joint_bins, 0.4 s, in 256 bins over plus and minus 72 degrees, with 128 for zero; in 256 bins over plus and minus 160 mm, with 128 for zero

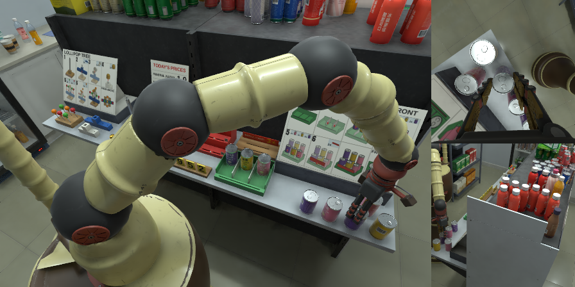R joints 30 49 24 65 0 41 -110, 645 -348 951, 0 0 -100, -98 18 0, 51. Torso joints 412. Base. Camera 39 -335 1702, 48 54 -69, 70 -71 -6

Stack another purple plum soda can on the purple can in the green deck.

127 118 127 133 127 135 130 86 128 128 128 128
